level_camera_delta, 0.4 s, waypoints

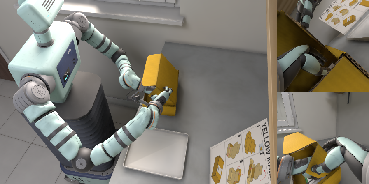R 17 800 675, -17 59 79, 89 -25 37, 55, tips 13 5 104, 17 73 106, 3 73 105. L 38 903 699, 49 85 -18, -81 52 28, 17, tips 12 -22 105, 18 -52 105, 3 -52 105. Base. Camera 952, -7 76 65, 100 9 0

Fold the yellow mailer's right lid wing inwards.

R509496500505502498499t500500500i501499499m500500500 L501517503501500501515t500514501i500499500m500500500 B500500500
